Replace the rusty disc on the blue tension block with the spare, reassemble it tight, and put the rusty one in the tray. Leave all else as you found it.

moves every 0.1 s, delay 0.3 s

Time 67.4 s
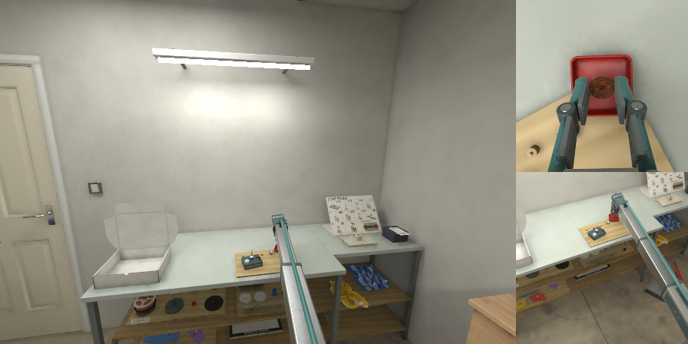C511 R539676549514588545596500471027e531627498

R499501499
R499502498
R499506497
R499510497
R499516498
R499519499
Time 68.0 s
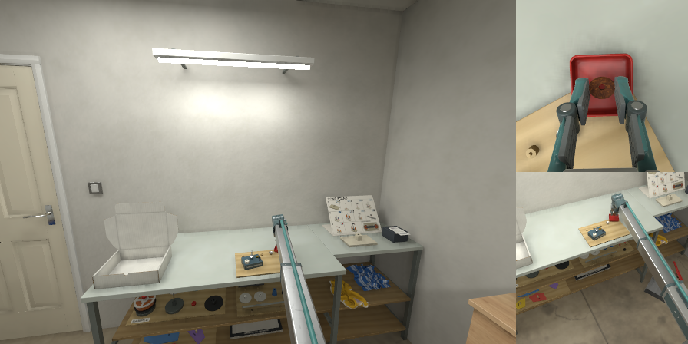C511 R539676548514588545596500470027e531627498

R500518500
R500514500
R500508500
R500504500500500500510
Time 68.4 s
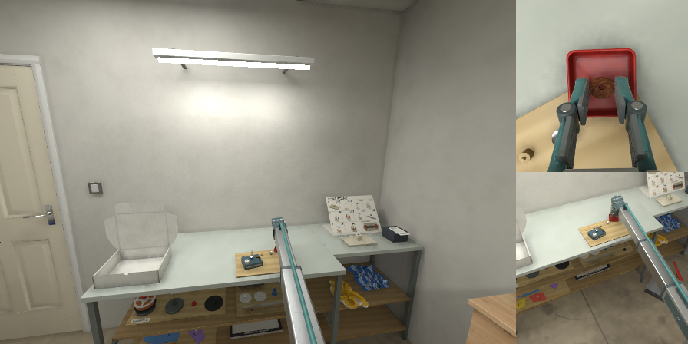C511 R538681548514588545596500470027e531631497

R500502500500500500508
hold
hold
hold
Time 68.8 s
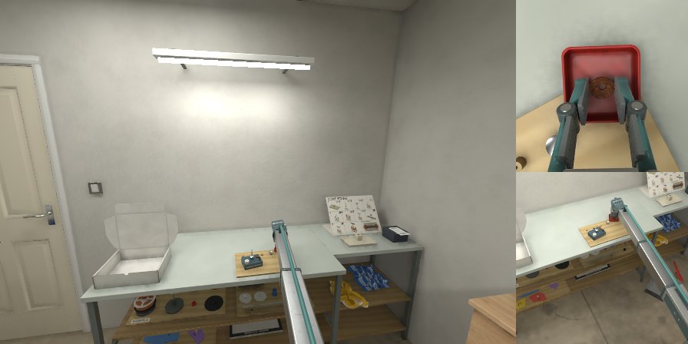C511 R538684547514588545596500470027e531635497

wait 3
R500499500
R500498500
R500495500
R500491500
R500486500
